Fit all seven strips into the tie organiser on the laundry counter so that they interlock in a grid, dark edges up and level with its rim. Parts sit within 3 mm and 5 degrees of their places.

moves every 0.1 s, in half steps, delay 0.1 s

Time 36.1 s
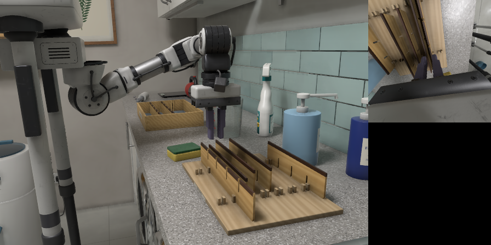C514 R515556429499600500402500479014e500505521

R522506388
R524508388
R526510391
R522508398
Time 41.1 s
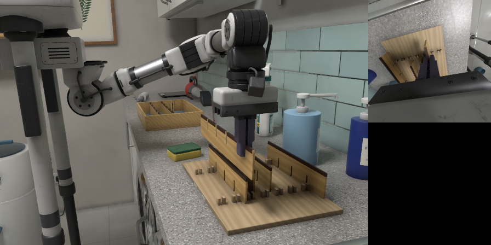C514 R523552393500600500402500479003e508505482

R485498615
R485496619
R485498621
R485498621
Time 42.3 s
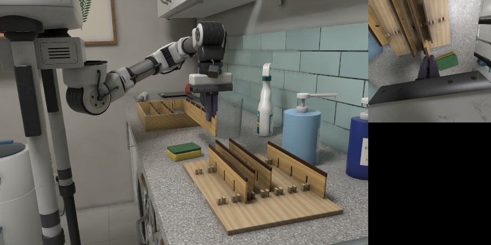C514 R514552463501600499402501480003e484510547

R485500621e395496574
R485498621e392498566
R485498621e388490555
R485500621e391498545
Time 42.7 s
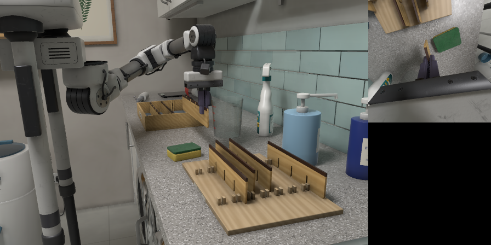C514 R511552487501600500402501480003e464511563

R485500621e397506538
R485500619e396498528
R485500619e401496521
R485498619e413502514
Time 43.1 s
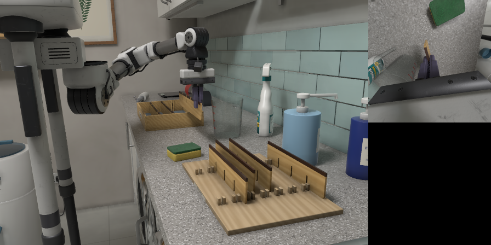C514 R508552511501600500402500480003e442512571

R485500621e414494506
R485500621e421490501
R485500621502498500500e435502502
R485500619e447514504
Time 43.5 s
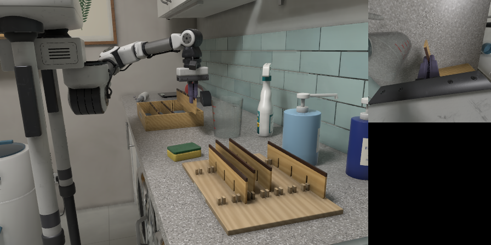C514 R505552536500600500402500480003e425511573

R485502619e450490494
R485500619e457480491
R485498615
R487498607
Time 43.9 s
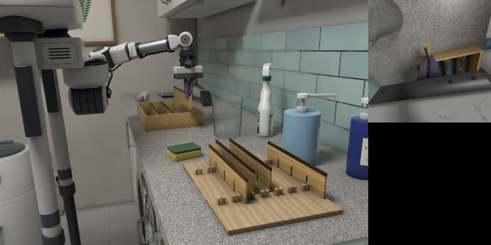C514 R502552560500600500402500479003e414510572

R490500588
R492500562
R496500536
R499500518
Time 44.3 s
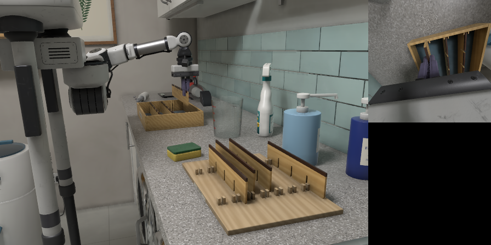C514 R500552578500600500402500479003e412512573

R501500506500500500500
hold
hold
hold
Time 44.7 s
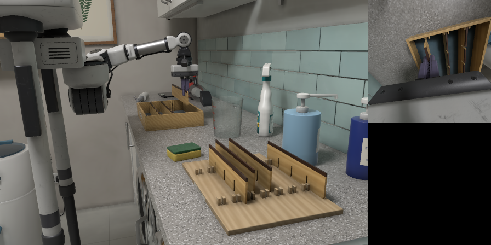C514 R500552580500600500402500479003e412512573

R500500500
R500508500
R500522500
R500534500
R500538500
R498540498
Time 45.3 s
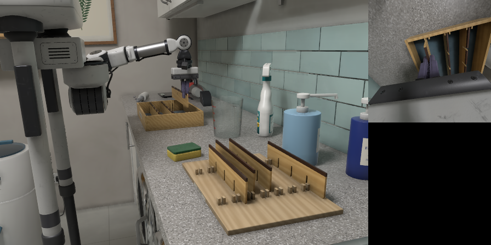C514 R500555580500600500402500479003e412514573

R498538500
R500542500
R500550500
R500554500
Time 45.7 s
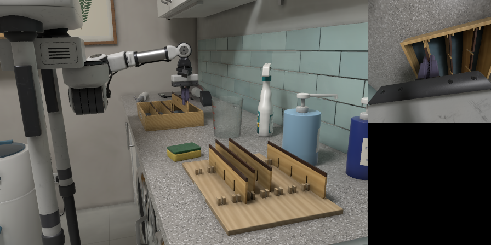C514 R500563580500600500402500479003e411518574

R500546500
R500536498
R500526498
R500518500
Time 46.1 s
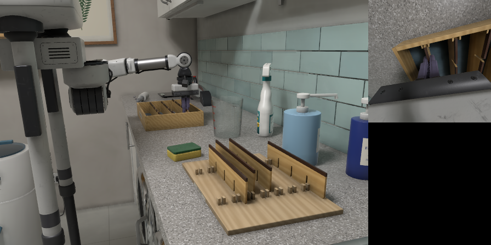C514 R500573580500600500402500479003e410523575

hold
hold
R500506500498500500511
hold
hold
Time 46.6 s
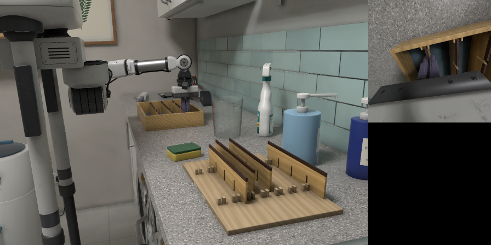C514 R500574580501600500402501479003e410524575

hold
R500498500
R500484500
R500466500
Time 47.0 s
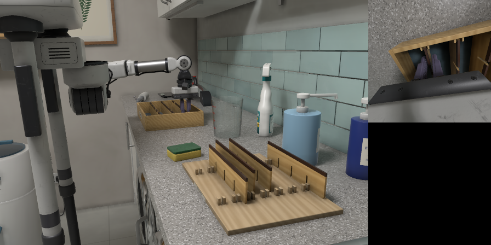C514 R500575580501600500402501479014e410524575

R503434496
R502414486
R507422455
R511450419
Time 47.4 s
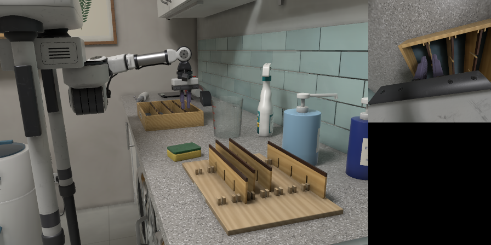C514 R500564579501600500402501479014e410518574

R515476395
R516488387
R517494385
R516496387
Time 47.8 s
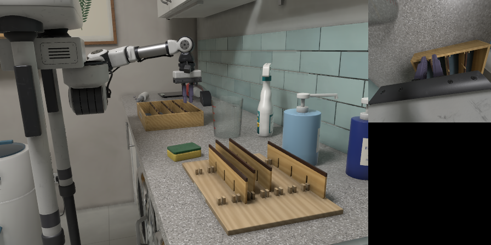C514 R503557561501600500402501479014e414513573

R514498387
R516498387500500500500
R515498385
R517498385
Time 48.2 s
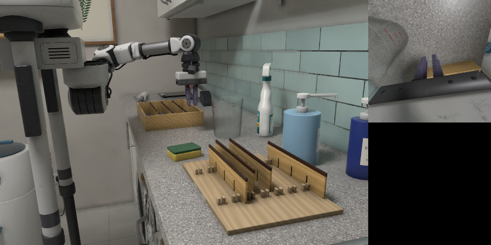C514 R505556538501600500402501479014e422508572

R516500387
R516500387
R515500385e590500484
R517500385e597504479
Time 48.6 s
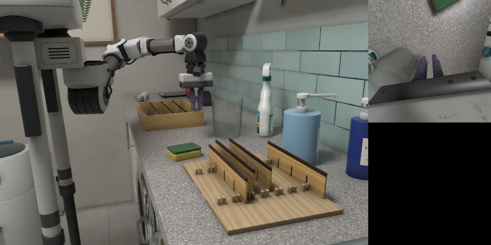C514 R509556512500600501402501479014e441503568

R516500387e598498469
R516500387e605506462
R514500387e607508454
R516502387
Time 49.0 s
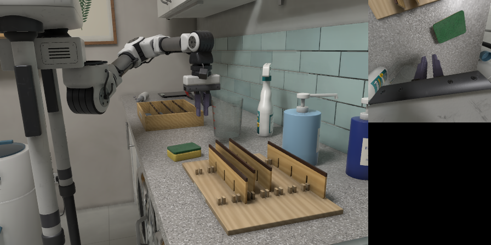C514 R511556492500600500402501479014e457503563

R516500387500500500500e600498435
R515500385e603512427
R516504387e594508422
R516504387
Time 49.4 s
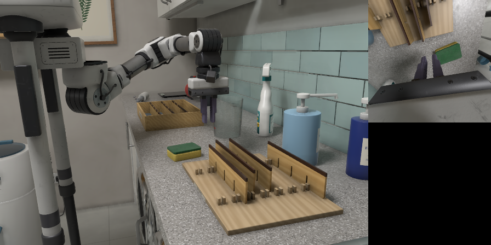C514 R514556469500600501402500479014e478504551

R516504387
R514504387e578518407
R516508387e574528405
R516510387e563518401
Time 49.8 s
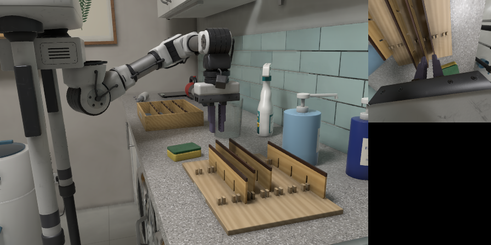C514 R517557446500600501402500479014e494504532

R516508391
R512508399
R511508419
R510506441
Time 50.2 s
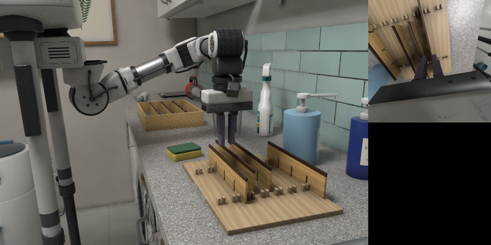C514 R520558424500600500402500479014e504506512

R505502466
R503500482
hold
hold
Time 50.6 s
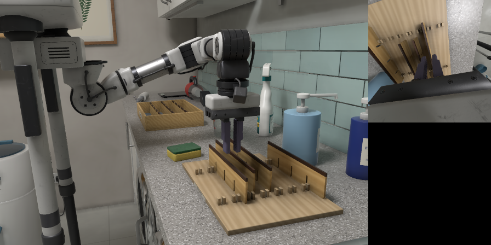C514 R521559415500600500402500479014e506506504

R500500500
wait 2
R500512500
R500524500
R500538498
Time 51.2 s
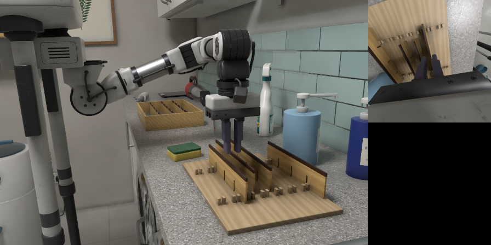C514 R521560415500600500402500479014e507506504

R500546498500502500500
R500548500
R500542500
R500530500
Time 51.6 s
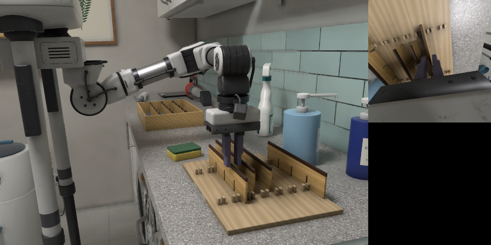C514 R522569415500600500402500480014e508511504

R500518500
R500508500
hold
hold
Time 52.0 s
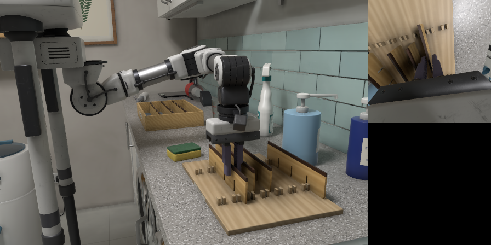C514 R522573414500600500402500480014e508512504

R500500500500500500486
hold
hold
hold
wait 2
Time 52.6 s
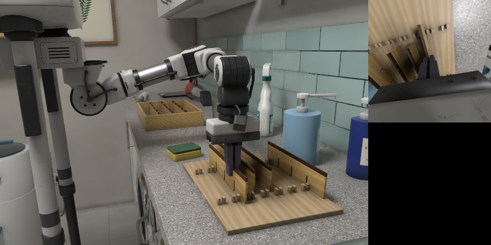C514 R522573414500600500402500480003e508512504

R500494500
R500486500
R500466500
R500446500
R500430500
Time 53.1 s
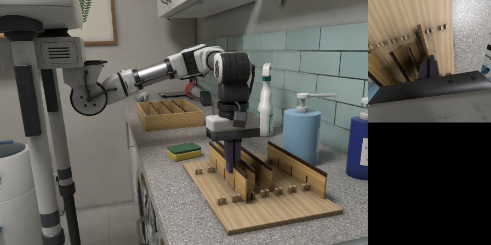C514 R522570414500600500402500480003e508511504

R500424500
R500432500
R500452500
R500474500
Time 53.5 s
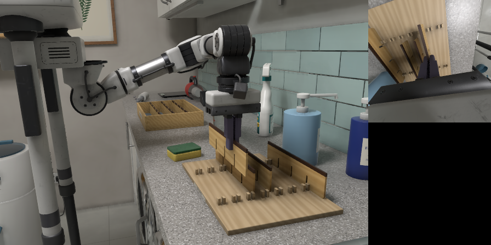C514 R522556415500600500402500480003e506504503

R500490500
hold
hold
R494500513
